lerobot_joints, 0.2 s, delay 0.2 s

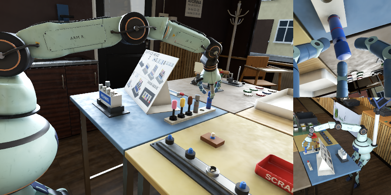R joints 21 63 35 22 52 -71, 746 -226 99, 45 9 -89, 66 64 40, 43, tips 0 -29 146, 26 15 147, -25 15 147. Torso joints 256. Base. Camera -114 -675 378, 65 69 -33, 74 -67 4
{"j1.pos": 20.9, "j2.pos": 63.3, "j3.pos": 34.6, "j4.pos": 21.8, "j5.pos": 52.3, "j6.pos": -71.5, "grip.pos": 30, "thumb_x.pos": 0.0, "thumb_y.pos": -29.4, "thumb_z.pos": 146.5, "index_x.pos": 25.7, "index_y.pos": 15.0, "index_z.pos": 146.5, "middle_x.pos": -25.3, "middle_y.pos": 14.9, "middle_z.pos": 146.7, "t1.pos": 255.7, "forward.pos": 0.0, "left.pos": 0.0, "turn_left.pos": 0.0}

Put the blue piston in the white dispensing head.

{"j1.pos": 20.8, "j2.pos": 63.6, "j3.pos": 34.9, "j4.pos": 21.6, "j5.pos": 51.5, "j6.pos": -70.9, "grip.pos": 30, "thumb_x.pos": 0.0, "thumb_y.pos": -29.4, "thumb_z.pos": 146.3, "index_x.pos": 25.6, "index_y.pos": 14.9, "index_z.pos": 146.6, "middle_x.pos": -25.3, "middle_y.pos": 14.8, "middle_z.pos": 146.8, "t1.pos": 255.7, "forward.pos": 0.0, "left.pos": 0.0, "turn_left.pos": 0.0}
